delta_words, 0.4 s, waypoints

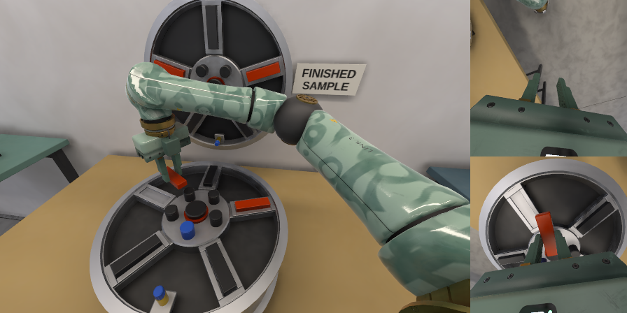R -162 293 356, 1 100 -1, 68 0 73, 25. L -504 259 -77, 0 100 -1, -67 0 -74, 35. Base. Head -32 34. Camera 528, 0 56 83, 100 0 0

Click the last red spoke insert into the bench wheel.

R left 60 down 31 near 1 ccw 15 tipleft 1 close 24 L right 0 tipaway 0 B500500500
